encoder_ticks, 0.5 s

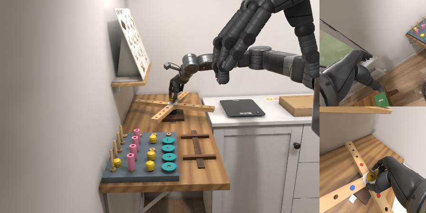R joints 95 73 -94 80 -126 70 -90, 540 -596 102, 22 7 -97, 33 -95 1, 30, tips 14 16 124, 15 79 126, 7 44 67, -10 40 58, -22 42 53. L joints 11 127 32 102 121 -80 30, 365 328 443, 0 0 -100, -100 0 0, 96, tips 15 12 123, 21 -106 124, 4 -106 125, -13 -107 122, -28 -104 102. Torso joints 263. Base. Camera 472 685 526, 10 -93 -34, -100 -8 -5
3126,2875,982,2953,618,2841,1022,30,14,16,124,15,79,126,7,44,67,-10,40,58,-22,42,53,2169,3499,2415,3211,3419,1134,2384,96,15,12,123,21,-106,124,4,-106,125,-13,-107,122,-28,-104,102,263,0,0,2048

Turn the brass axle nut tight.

3132,2862,978,2892,683,2770,735,47,15,4,124,15,89,126,6,44,74,-10,40,63,-22,40,59,2169,3498,2414,3212,3419,1135,2385,96,15,12,123,21,-106,124,4,-106,125,-13,-107,122,-28,-104,102,263,0,0,2048
